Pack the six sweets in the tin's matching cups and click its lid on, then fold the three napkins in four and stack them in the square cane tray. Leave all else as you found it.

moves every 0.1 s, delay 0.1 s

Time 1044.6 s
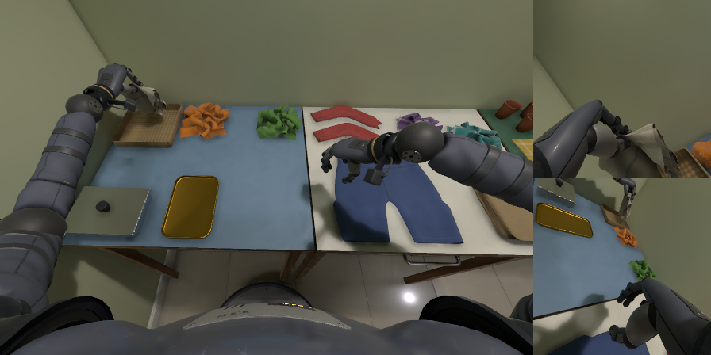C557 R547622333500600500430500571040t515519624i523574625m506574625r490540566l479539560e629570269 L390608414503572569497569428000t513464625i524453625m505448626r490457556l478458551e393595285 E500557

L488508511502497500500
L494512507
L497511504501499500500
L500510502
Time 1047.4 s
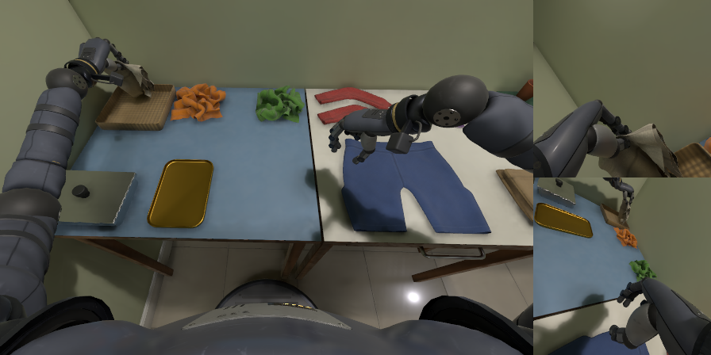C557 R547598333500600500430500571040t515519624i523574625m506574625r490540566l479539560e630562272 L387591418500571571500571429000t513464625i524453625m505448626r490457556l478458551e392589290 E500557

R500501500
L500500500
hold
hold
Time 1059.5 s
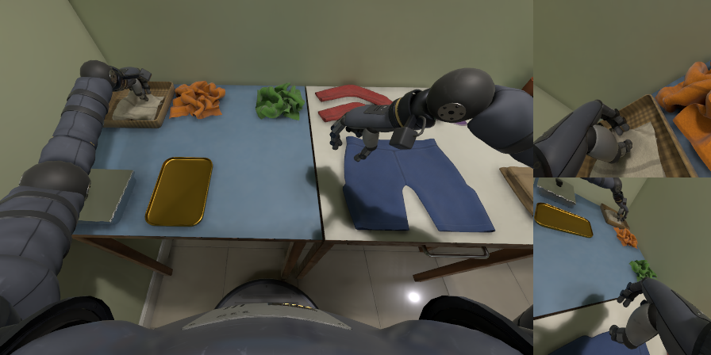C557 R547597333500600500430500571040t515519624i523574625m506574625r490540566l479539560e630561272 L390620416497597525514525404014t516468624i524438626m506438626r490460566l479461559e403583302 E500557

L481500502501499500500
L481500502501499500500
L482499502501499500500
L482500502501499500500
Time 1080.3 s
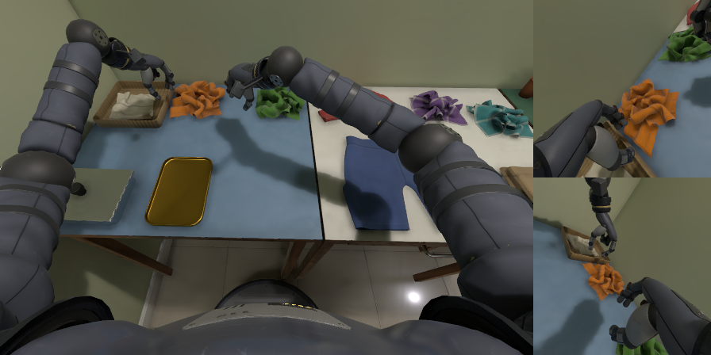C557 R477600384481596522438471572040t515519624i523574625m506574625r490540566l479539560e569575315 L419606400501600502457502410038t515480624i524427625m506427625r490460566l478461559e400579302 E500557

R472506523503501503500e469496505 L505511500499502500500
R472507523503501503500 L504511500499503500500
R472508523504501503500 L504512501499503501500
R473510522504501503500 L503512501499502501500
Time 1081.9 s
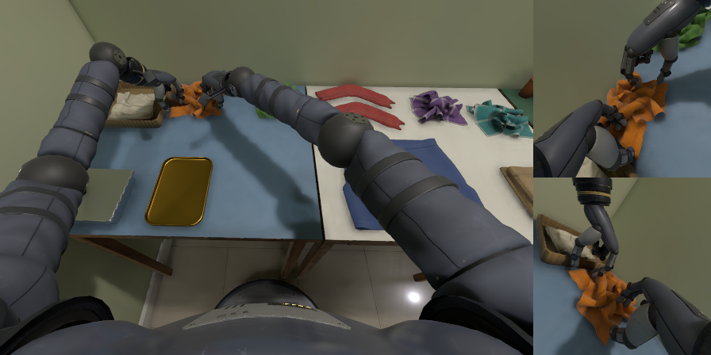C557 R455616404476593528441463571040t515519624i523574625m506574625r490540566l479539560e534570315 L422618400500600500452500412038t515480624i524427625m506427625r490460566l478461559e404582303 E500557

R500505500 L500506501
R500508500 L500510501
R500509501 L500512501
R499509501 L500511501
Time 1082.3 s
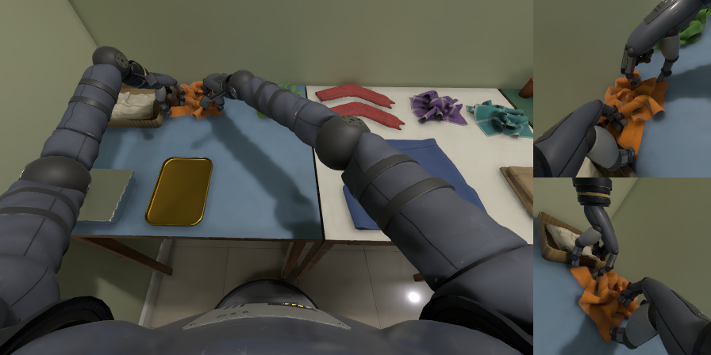C557 R455620405476593528441463571040t515519624i523574625m506574625r490540566l479539560e531571314 L421622401500600500452500412038t515480624i524427625m506427625r490460566l478461559e405583303 E500557

R499507500 L500508500
R500505500 L500505500
L501503500
hold
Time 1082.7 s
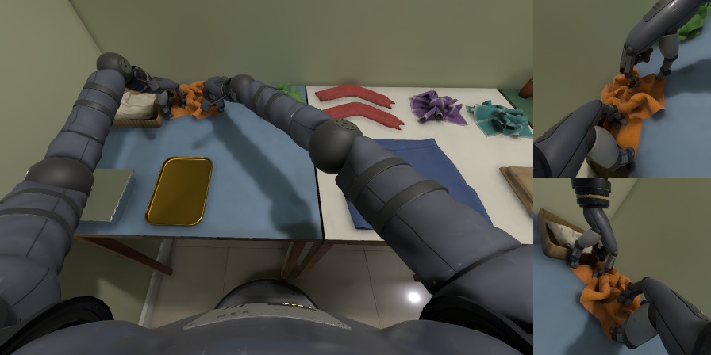C557 R454621405476593529441463571039t515520624i523574625m506574625r490540566l479539560e529572313 L421624401500600500452500412038t515480624i524427625m506427625r490460566l478461559e405584303 E500557

R500503501t501499501 Li500499500
hold
Rt501498501
L500503501t500496500i500504500m500503500
Lm500504500
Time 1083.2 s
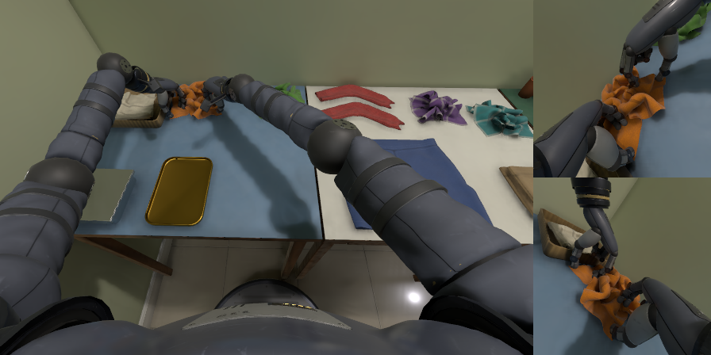C557 R454621405476593528441463571038t515521624i523574625m506574625r490540566l479539560e529571313 L421624401500600500452500412038t515480624i524427625m506427625r490460566l478461559e405584303 E500557

Rt501497501 Lt500496500i500505500
Lt500496500i500505500m500504500
Rt501496500 Li500505500m500504500
Lt500496500i500505500m500504500
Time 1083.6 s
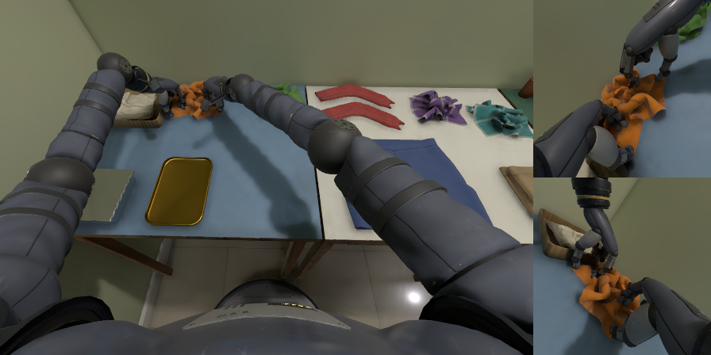C557 R454621405476593528441463571038t515521625i523574625m506574625r490540566l479539560e529571313 L421624402500600500452500412029t515476624i524433625m506432625r490460566l478461559e405584303 E500557

Lt500496500i500505500m500504500
Rt500495501 Lt500496500i500505500m500504500
Lt500496500i500505500m500504500
Lt500496500i500505500m500504500
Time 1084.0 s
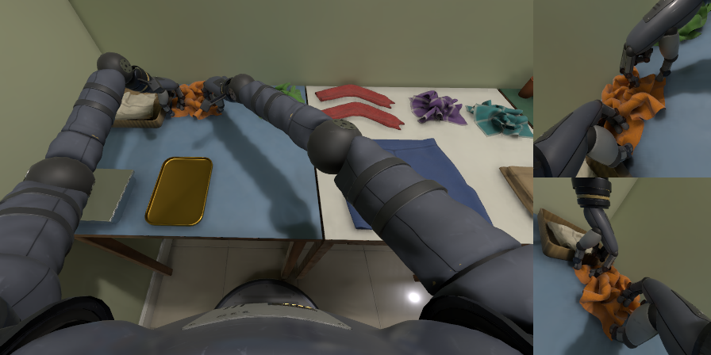C557 R454621405476593529441463571039t515520624i523574625m506574625r490540566l479539560e529571313 L421624402500600500452500412020t515472624i524438626m506437625r490460566l478461559e405584303 E500557

Lt500496500i500506500m500504500
Rt501495500 Lt500496500i500506500m500504500
Lt500495500i500506499m500504500
Rt501494500 Lt500495500i500506499m500504500
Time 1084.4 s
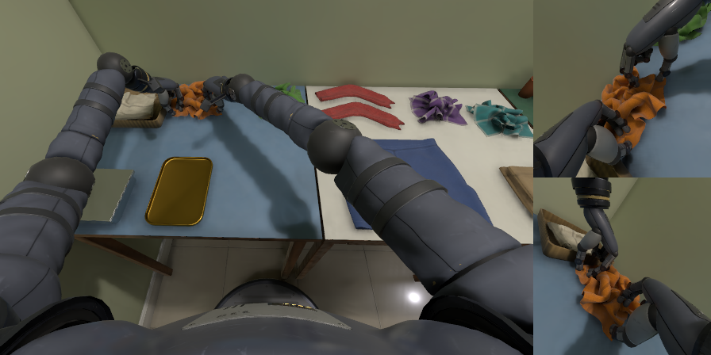C557 R454621405476593529441463571039t515520624i523574625m506574625r490540566l479539560e529571313 L421624402500600500452501412010t515468624i524444626m506441625r490460566l478461559e405584303 E500557

Lt501495500i500506500m500504501
Lt501494500m500504500
Lt500494500i499505499m500505500
Lt500494500m500506500
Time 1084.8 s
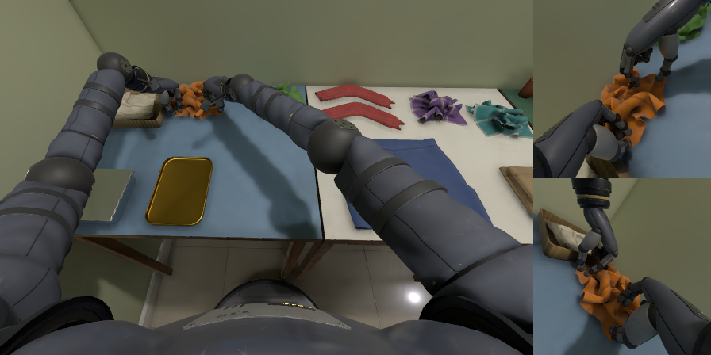C557 R454621405476593529441463571040t515519624i523574625m506574625r490540566l479539560e529571313 L421624402500600500452500412001t515464625i524450626m506446625r490460566l478461559e405584303 E500557

Lt500493499m500505500
Lt500492499m500505500
Li500499500m500503499
L500504500t501491497i500501500m499504498
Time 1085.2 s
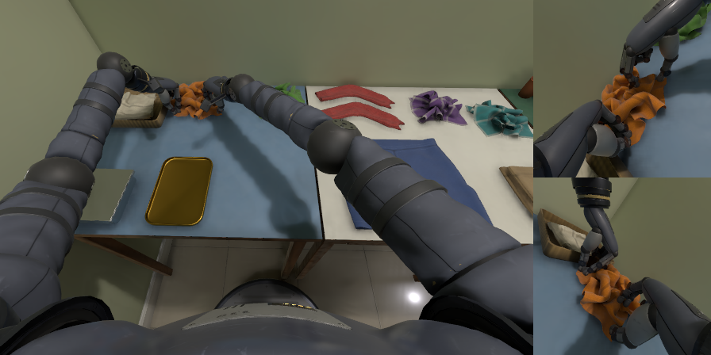C557 R454621405476593529441463571040t515519624i523574625m506574625r490540566l479539560e529571313 L421624402500600500452500412000t515462626i524453625m507450627r490460566l478461559e405584303 E500557

Lt501486495i499503499m499506496r500500497l501500497
Rt500495501 Lt501485494i498505498m499507496
Lt501486495r500500497
Lr500500497l501499498
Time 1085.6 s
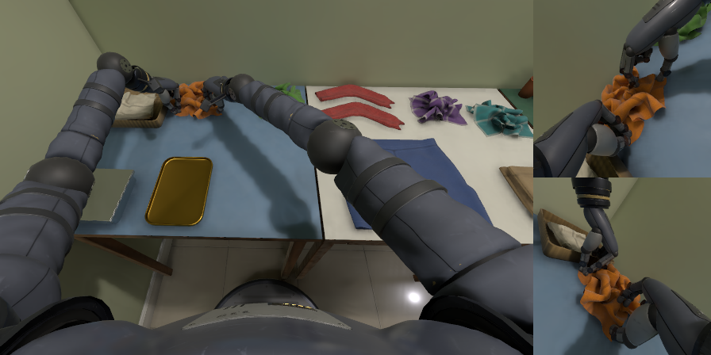C557 R454621405476593529441463571040t515519624i523574625m506574625r490540566l479539560e529571313 L421624402500600500452500412000t515460625i523453625m506449626r490460563l479461557e405584303 E500557

Ll501499498
Lr500500497l500500498
Lr500500497l500500498
Ll500500498
Lr500499497l500499498
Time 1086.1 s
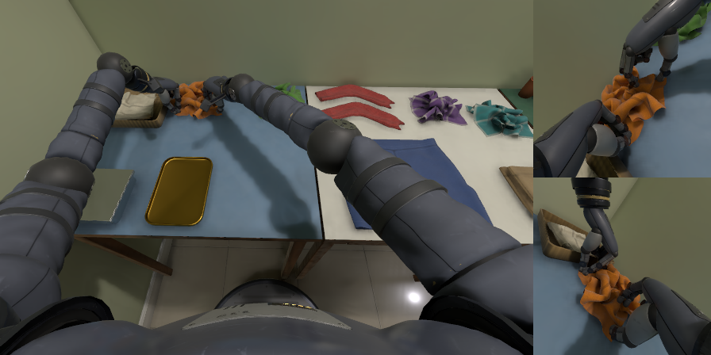C557 R454621405476593529441463571040t515519625i523574625m506574625r490540566l479539560e529571313 L421624402500600500452500412000t515460625i523453624m506449626r490460559l479460553e405584303 E500557

Ll500499498
hold
R501504500 Lr500499499l500499499
R502504499 Ll500499499
R504505498499500499500 Lr500499499
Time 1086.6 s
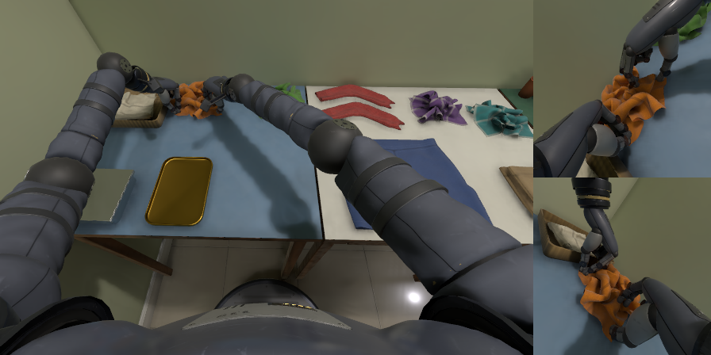C557 R454621405476593529441463571040t515520625i523574625m506574625r490540566l479539560e530572314 L422624402500600500452500412000t515460625i523453624m506449626r490459557l478458551e405584303 E500557

R506504495498500498500t500494500 Lr499499499
R509504493497499498500
R512505491497499497500 Lr499498499
R513505489496500497500
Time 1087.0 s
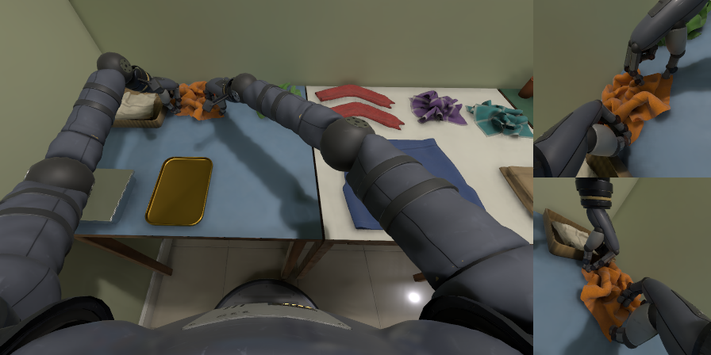C557 R458621402479594525439467572040t515519624i523574625m506574625r490540566l479539560e537572316 L421624402500600500452500412000t515460625i523453625m506450626r490458556l478458551e405584303 E500557

R513505489496500497500
R513505489496499496500
R513505489496499496500e518496504
R513505489496499496500
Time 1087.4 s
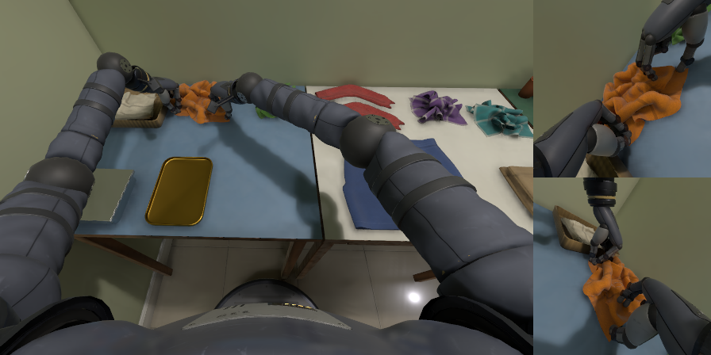C557 R463622396483597520437474573040t515519624i523574625m506574625r490540566l479539560e546571317 L421624402500600500452500412000t515460625i523452625m506449626r489457556l478458551e405584303 E500557

R513505489495499496500
R513505490495499496500t499495501
R511504491496499497500
R509504493497500498500t500501500m500498499
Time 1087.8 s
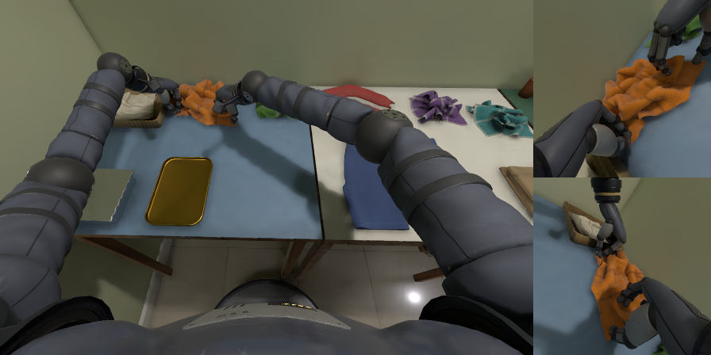C557 R468622392488598514435482573041t515518624i523574625m506574625r490540566l479539560e552570318 L421624402500600500452500412000t515460625i523452625m506450626r489457556l478458551e405584303 E500557

R506504496498500498500t501507499i500498500m500496499r500500497l500500498
R504504497l501500497
Rm500498500
Rt500501500i500499500r500500497l501501497
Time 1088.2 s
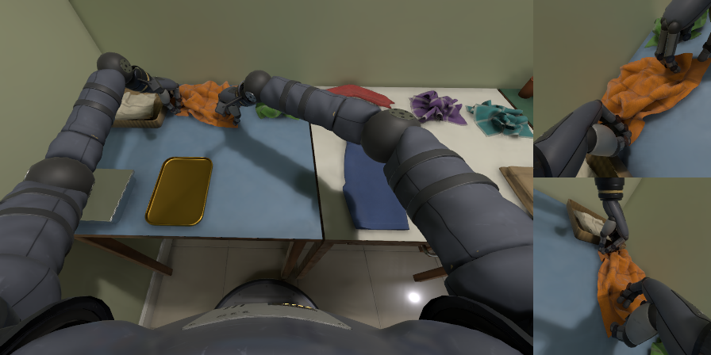C557 R470623390490599512434484574032t516525623i523572625m506571624r490540563l479539557e554570318 L421624401500600500452500412000t515460625i523452625m506450626r489457556l478458551e405584303 E500557

Rt499499500
Rl500501499
Rt499498501r500501500l500500501
R500502501499500500500t500497501r500500501
Rm500500501r500500502l500500502
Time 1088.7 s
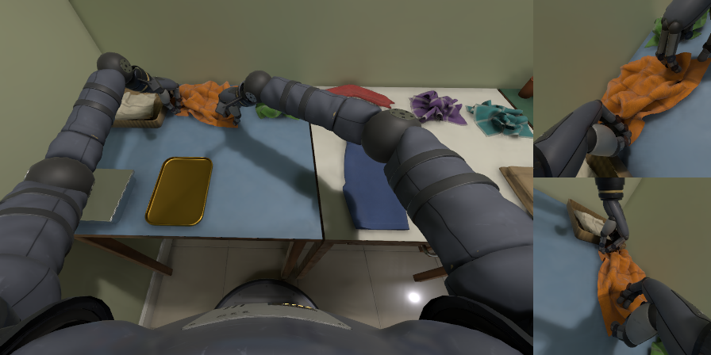C557 R470623390490599512434484574032t515525624i523572625m506571624r490541562l479540556e554570318 L421624401500600500452500412000t515460625i523452625m506449626r489457556l478458551e405584303 E500557

R500503501499500499500
R500503501498500497500r500500502
R499504501496500496500l501499501
R499504502495500496500
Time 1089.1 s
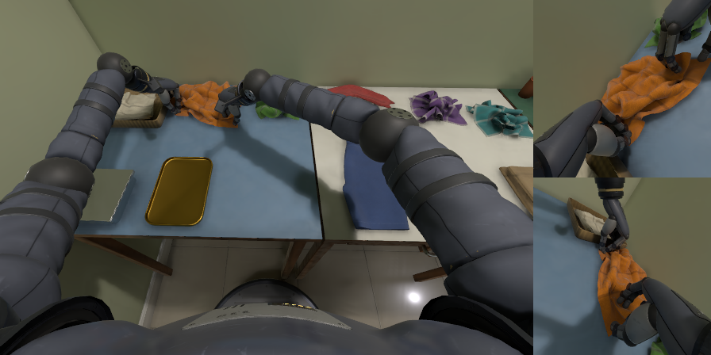C557 R470623390492599509434488574032t516525624i523572625m506571625r490540564l478540557e551569318 L421624402500600500452500412000t515460625i523452625m506449626r489457556l478458551e405584303 E500557

R499504502495500495500
R499504501496500496500
R499504501496500497500
R500504501
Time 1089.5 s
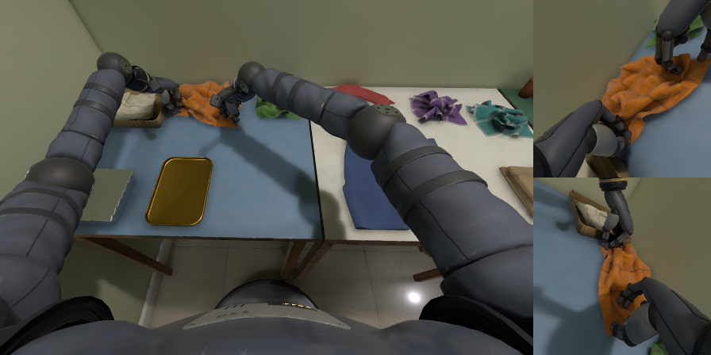C557 R469624390498600502433497575032t515525624i523572625m506571625r490540564l479539558e545567318 L422624402500600500452500412000t515460625i523452625m506449626r489457556l478458551e405584303 E500557

R500504500499500498500
Rr500500501l500500501
hold
hold
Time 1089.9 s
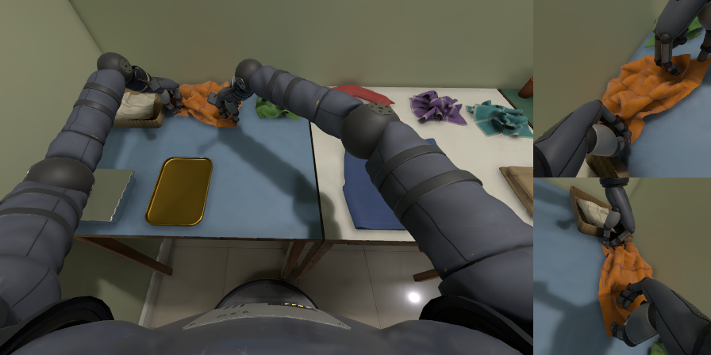C557 R469624390500600500433500575032t515524624i523572625m506571625r490540565l479539559e543567318 L421624402500600500452500412000t515460625i523452625m506449626r489457556l478458551e405584303 E500557

Rt500502500i500498500m500498499r500500499
Rt500506499i500495500m500496499r500500497l500500498
Rt500508499m500495499l501500497
Ri500496499r500500497
Rt501506499i500496499m500497499r500500497l501501497
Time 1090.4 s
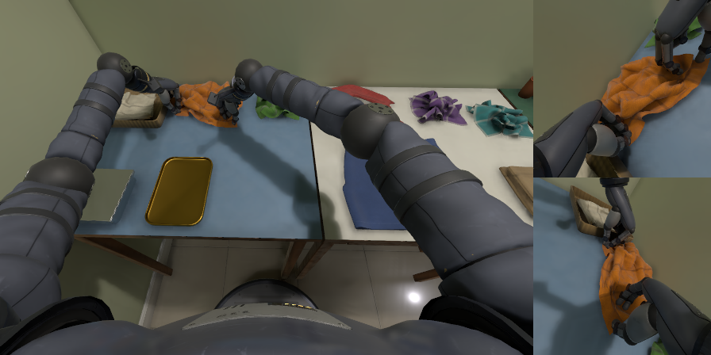C557 R469624390500600500433500575021t515531623i523568625m506566624r490540562l479539557e544567318 L421624402500600500452500412000t515460625i523452625m506450626r489457556l478458551e405584303 E500557

Ri500496499m500497499
Rt500503499m500497500r500500497l500501498
Ri500497500r500501497l500500498
Rt500502499m500498500l500500498
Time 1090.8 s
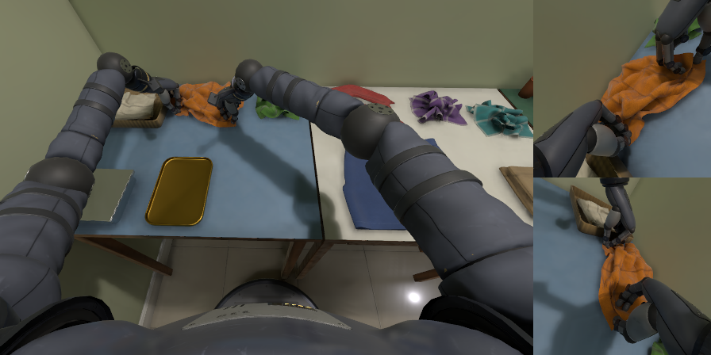C557 R469624390500600500433500575014t516535622i523565624m506563624r490540559l479540554e544567318 L421624401500600500452500412000t515460625i523452625m506450626r489457556l478458551e405584303 E500557

Rt500502500i500497500r500501498l500501498
Rr500501498
Rm500499500l500501499
R501502500t500502500i500498500m500498500r499501499l500501499 L500503500
R501499500r499501499 L500500499
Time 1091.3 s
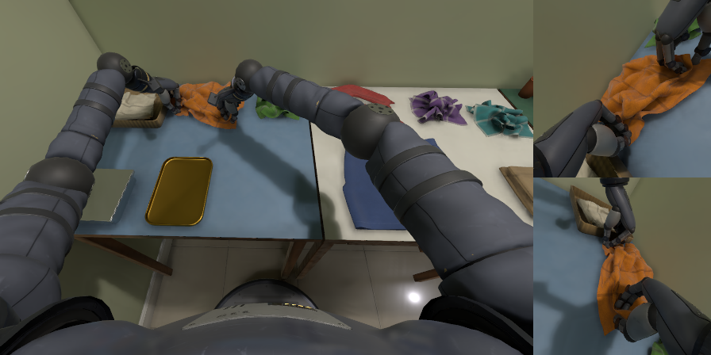C557 R469624390500600500433500575010t516537622i524562624m506561624r490542556l478541551e544567318 L422624401500600500452500412000t515460625i523452625m506449626r489457556l478458551e405584303 E500557

R502494500t500502500 L500495499
R502485500t500502500i499498500m500498500 L501486498
R504478499r500501500 L502478496
R506474496500500501500t500502500i500498500m500498500 L504474493
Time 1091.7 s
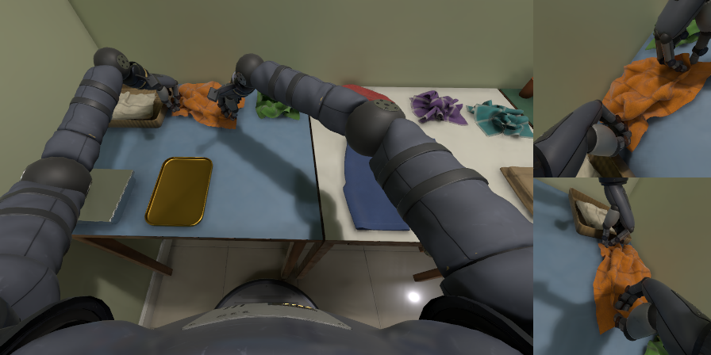C557 R471619390500600500433500575005t516539622i523560624m506559624r490543556l478542551e546565319 L422619400500600500452500412000t515460625i523452625m506450626r489457556l478458551e404583302 E500557

R509473494501500502500i500498500 L505473491502502499500
R512474493503499503500t500502500i500498500m500498500e530488503 L507474489503504497500
R515476492504498504500i500498500 L507476486504506497500
R515476491504498504500t499493503i501503502m500502502r500499502l501499502 L508476485505506497500
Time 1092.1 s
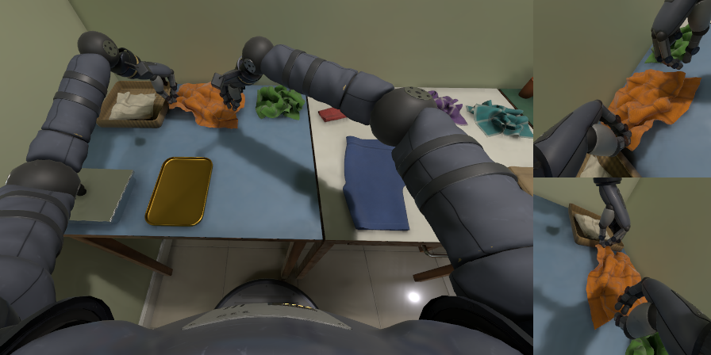C557 R476607387496600504433494574001t516541622i523558624m506557624r490543556l478542551e559560320 L425607395503600505448505415000t515460625i523452625m506450626r489457556l478458551e399583299 E500557

R514477491504498503500t499497503i501499502m500498502r500497510l501497509 L508477486505505497500
R512481493503499503500t499499502i501498501 L507481488503505497500
R509487495502499502500t500505500i500494500m500495500 L504486492502504498500
R504494498t500506500i500493500m500494500r500500502
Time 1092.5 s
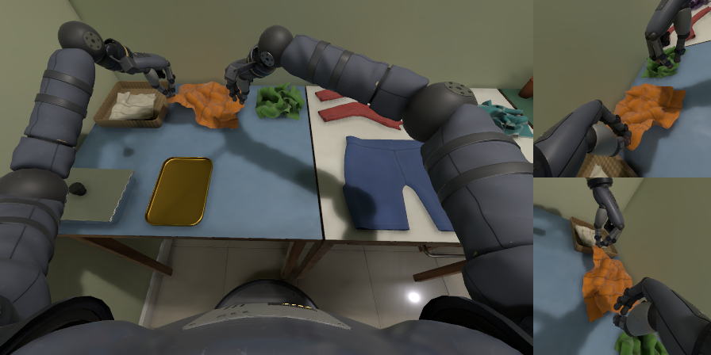C557 R481599384491599509432487572002t515539625i524556626m506555626r490540566l479539560e569558319 L428598391507599510442512419000t515460625i523452625m506449626r489457556l478458551e395584296 E500557

Rt500504500i500495500m500498500
Rt500506498i499496498m500497498l500500499 L500500500
Rt500509497i498495498m500496498r500500497l500500498
Rt500507498i499499499m500496499l501500497 L500500500
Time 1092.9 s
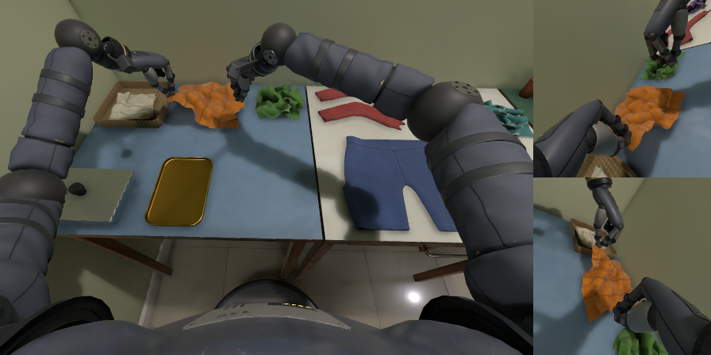C557 R481598384492599509431487572000t514542624i523549625m506552625r490540565l478539559e569558319 L428598390507599510442512420000t515460625i523452625m506449626r489457556l478458551e396584296 E500557

Rt501506499r500500497
Rt501505499i501501500m500498500r500501498l501501498 L500500500
Rt501504499r500501499l500501499
Rt501503499m500499499r500500501l500500501
Rm500499499r500500502
Rl500500502
Rt501504499r500500501
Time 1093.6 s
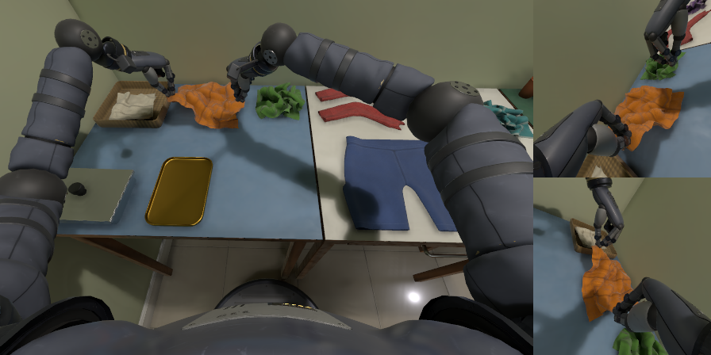C557 R481598384492599509431487572000t515541625i523549625m507551625r490541565l479539559e569558319 L428598390507599510442512420000t515460625i523452625m506449626r489457556l478458551e395584296 E500557

Rr500500501
hold
hold
Rt500504499
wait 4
R499501500i501504501
R497503501499500499500t500499499i501505501m500503500
R494507502498500498500t500488500i502514502m500513501r500500501l500500501
R490509503498499498500t501484500i501522500m501520500
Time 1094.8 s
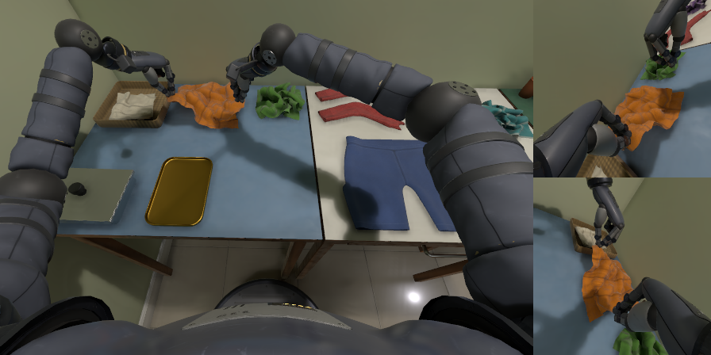C557 R480599384493599508431489572000t514541625i524550626m507553625r490541565l479539559e567558319 L428598391507599510442512420000t515460625i523452625m506449626r489457556l478458551e395584296 E500557

R488512504497499498500t501480500i500522500m500517500
R487514504497500497500m500512499
R487514504497500496500i499508499
R488514504496499496500
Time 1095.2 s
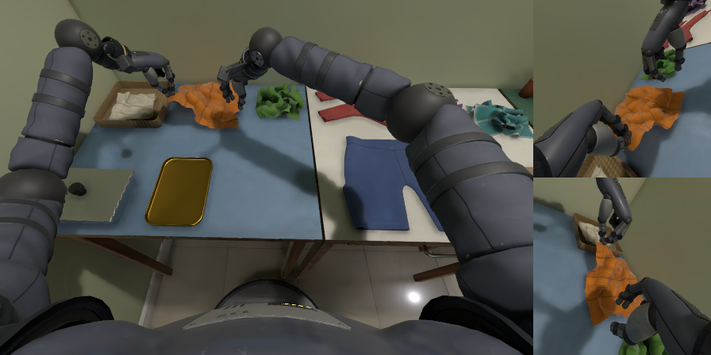C557 R475605386497600504430495572037t515521625i524572626m507572625r490541566l478539559e557560320 L428598390507599510442512420000t515460625i523452625m506449626r489457556l478458551e395584296 E500557

R490516504
R492518504499500499500
R495519503
R496518501
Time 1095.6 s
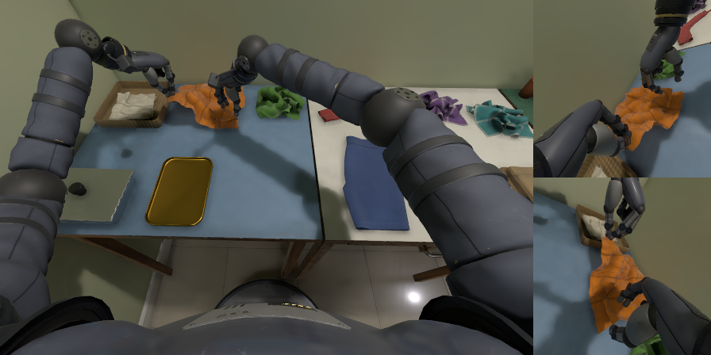C557 R471613387500600500430500571040t515519625i523575626m507574625r490541566l478539559e549563319 L428598390507599510442512420000t515460625i523452625m506449626r489457556l478458551e396584296 E500557

R498519501
R498519501
R499516500
R500512500
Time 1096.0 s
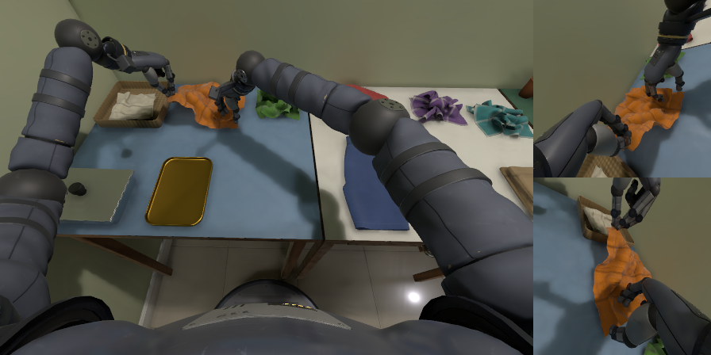C557 R469621388500600500430500571040t515519625i523575626m507574625r490541566l478539559e546567318 L428598390507599510442512420000t515460625i523452625m506449626r489457556l478458551e395584296 E500557

R501508500
R500505500
hold
hold
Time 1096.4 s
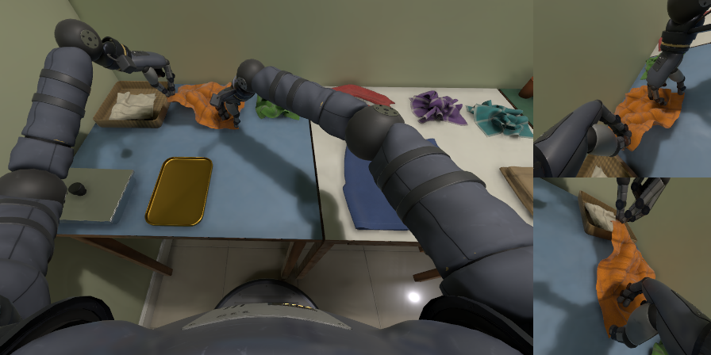C557 R469624388500600500430500571040t515519625i523574626m507574625r490541566l478539559e546568318 L428598391507599510442512420000t515460625i523452625m506449626r489457556l478458551e395584296 E500557

Ri500500499
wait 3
Rt500506499i500497500m500495500
R501502500t500506500
Ri500497501
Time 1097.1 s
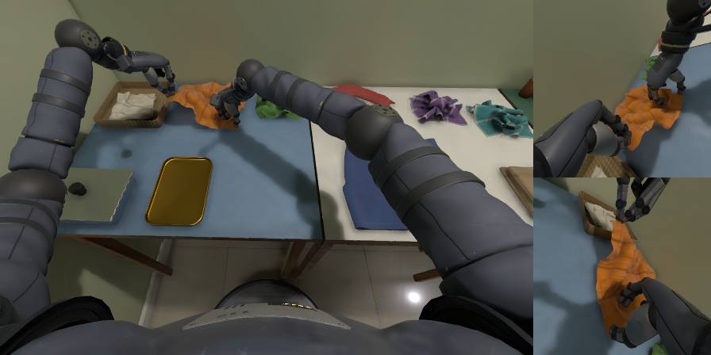C557 R470624388500600500430500571035t515522624i523572625m507571625r490541566l478539559e546568318 L428598391507599510442512420000t515460625i523452625m506449626r489457556l478458551e395584296 E500557

R500502500t500504500i500497500m500495500
Rt500505500i500496500
Rt500505500i500495500m500495500
Rt500505500m500495500
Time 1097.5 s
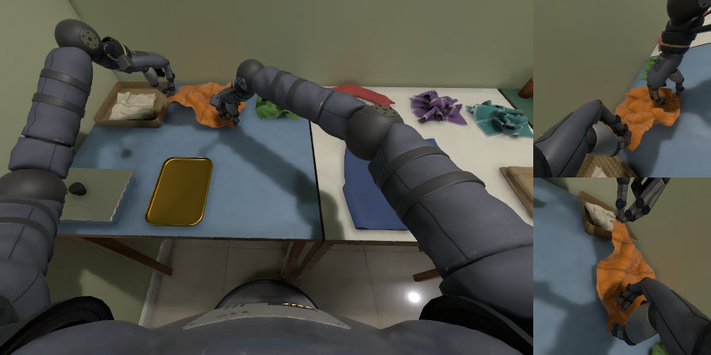C557 R470624388500600500430500571025t515526625i523568625m507565625r490541566l478539559e546568318 L428598391507599510442512420000t515460625i523452625m506449626r489457556l478458551e395584296 E500557

Rt500505500i500496500m500495500
Rt500505500i500495500m500495500
Rt500505500i500495500m500495500
Rt500506500i500495500m500495500
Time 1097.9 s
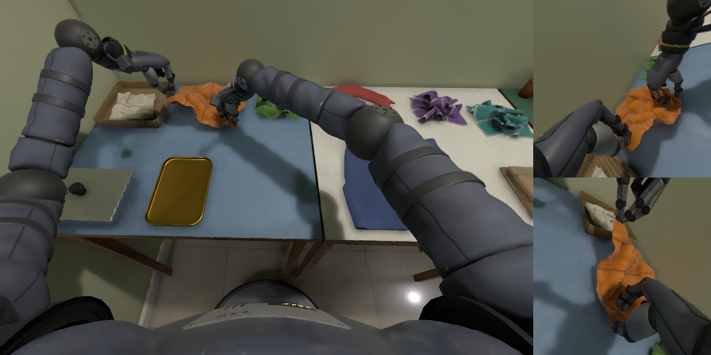C557 R469624388500600500430500571016t515530625i523563625m507560625r490541566l478539559e546568318 L428598391507599510442512420000t515460625i523452625m506449626r489457556l478458551e395584296 E500557

Rt500506500i500495500m500495500
Rt500506500i500495500m500495500
Rt500507499i500495500m500495500
Rt500507499i500494500m499495500
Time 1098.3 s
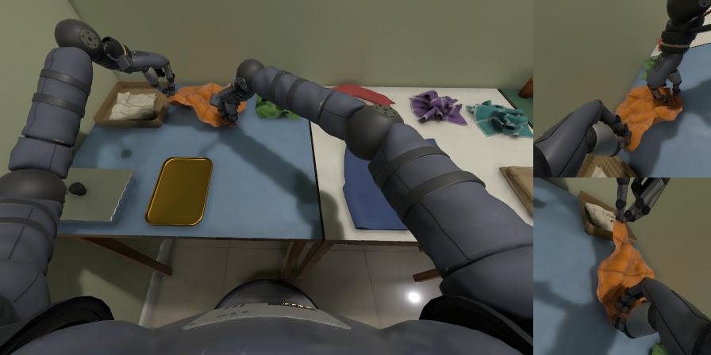C557 R469624388500600500430500571005t515536625i524557626m507554625r490541566l478539559e546568318 L428598391507599510442512420000t515460625i523452625m506449626r489457556l478458551e395584296 E500557

Rt500507500i500494500m499494500
Ri500494500m500494500
Rt501501499i500493499
Rt501507498i499495499m500496498
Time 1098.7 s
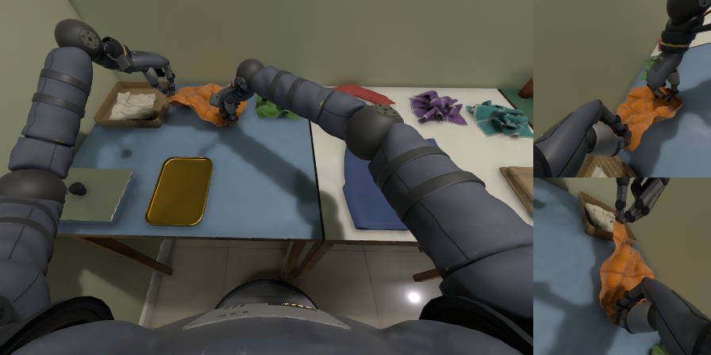C557 R469623388500600501430500571001t515536626i524553626m507551627r490541566l478539559e546568318 L428598391507599510442513420000t515460625i523452625m506449626r489457556l478458551e395584296 E500557

Rt501514496i498494498m499494497r500500499l501500499
Rt501521494i498493497m498492495r500500497l501500497
Rt502523493i498492497m498490495
Rr500500497
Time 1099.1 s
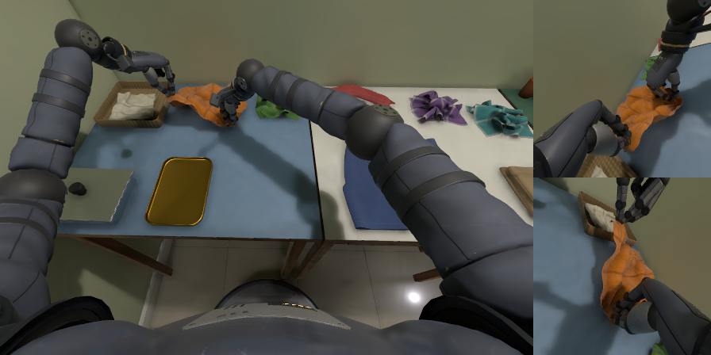C557 R469624388500600500430500571000t514536626i524551626m506551627r490541563l479539557e546568318 L428598391507599510442513420000t515460625i523452625m506449626r489457556l478458551e395584296 E500557

Rr500500497l501500498
Rl501500498
Rr500500497l500500498
Rl500500498
Rr500501497l500500498
Rl500501498
Rr500501498l500501498
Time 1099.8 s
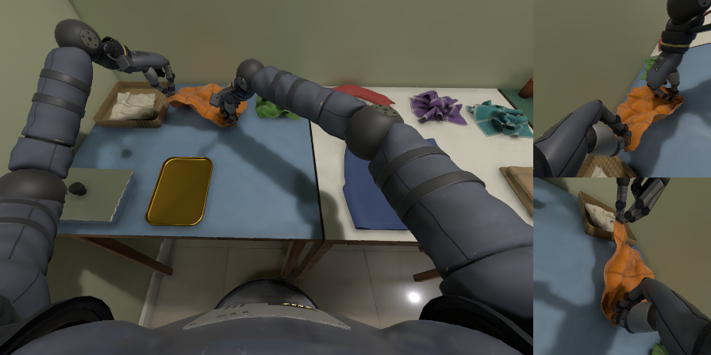C557 R469623388500600500430500571000t514537626i524551626m505551627r490541558l479540553e546568318 L428598391507599510442513420000t515460625i523452625m506449626r489457556l478458551e395584296 E500557

hold
R502502500r499501499l500501499 L500499500
R502499500r499501499l500501499 L501497499500501500500
R503493499e505493503 L503493498501502500500
R503484499r500501499 L504488495501503499500
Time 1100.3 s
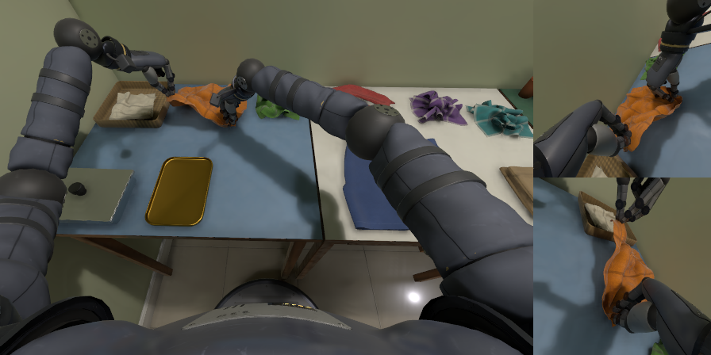C557 R470623388500600500430500571000t514537626i524551626m505551627r490542556l478541551e547567318 L428597390507599510441513420000t515460625i523452625m506449626r489457556l478458551e395583296 E500557

R504475498 L505484493501503499500
R506471496 L507482491501504499500
R509470496501500501500 L509481490501504499500
R511471495503500503500 L511482489502503499500
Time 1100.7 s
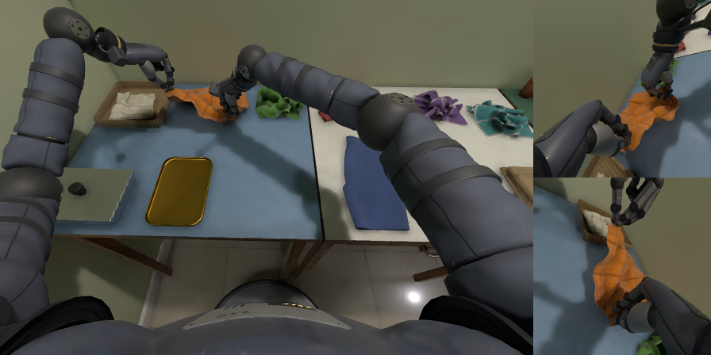C557 R472612387500600501430499571000t514537626i524551626m505551627r490543556l478542551e553561320 L431590387510599511437515424000t515460625i523452625m506449626r489457556l478458551e394582296 E500557

R513471495504500504500 L512483488502503498500
R514471494504500504500 L512484487501503498500
R514472493503500504500e528490498 L512484487501503499500
R515473492503500504500e527488498 L512484488501503499500
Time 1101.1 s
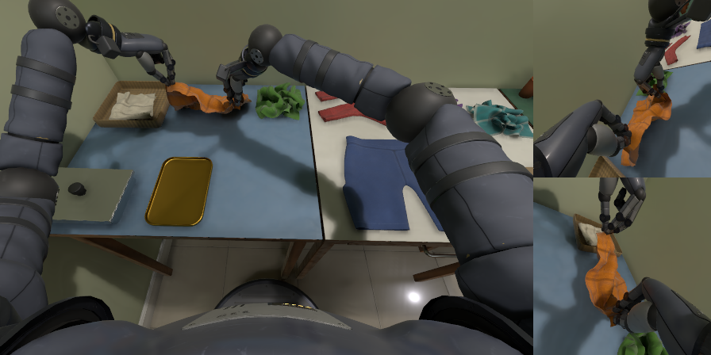C557 R478598384493600507430490571000t514537626i524551626m505551627r490543556l478542551e566557320 L437582381512598514434519428000t515460625i523452625m506449626r489457556l478458551e393582295 E500557

R516474491503500503500 L512484488501502499500
R517476489503499503500 L512485487501502499500
R517477488502499503500 L512485486501502498500
R518478487502500502500 L513486487501502498500
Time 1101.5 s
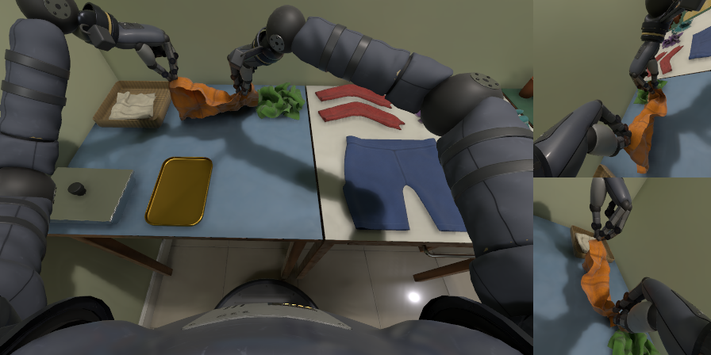C557 R484588380489599512430484570000t514537626i524551626m505551627r490543556l478542551e577554318 L442576376514598515432521430000t515460625i523452625m506449626r489457556l478458551e393581295 E500557

R518478486502500502500 L514487486
R518478486501500502500 L515488485500501499500
R518478485501500502500 L515489485
R518479485 L515490485501500500500
